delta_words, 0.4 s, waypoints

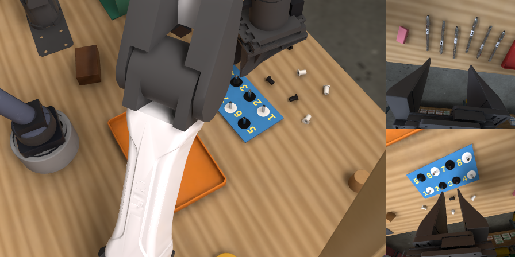R 34 589 464, -1 100 -1, -38 0 93, 26. L -29 546 785, -3 100 -5, -41 3 91, 75. Camera 659, -6 86 51, 100 7 0

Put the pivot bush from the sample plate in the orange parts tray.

R left 2 down 35 away 15 tipaway 1
